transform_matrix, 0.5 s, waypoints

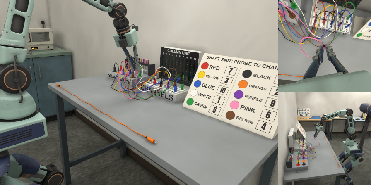R 571 -58 181, 38 -3 -92, 39 -90 19, 13. Base. Camera -111 -848 402, 63 70 -33, 75 -66 3
matrix: 0.836 0.394 0.381 0.571 0.437 -0.899 -0.029 -0.058 0.331 0.191 -0.924 0.181; gripper: 0.013
base: 0.000 0.000 0.000

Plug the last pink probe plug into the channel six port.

matrix: 0.774 0.153 0.614 0.692 0.133 -0.988 0.078 0.001 0.619 0.021 -0.785 0.163; gripper: 0.000
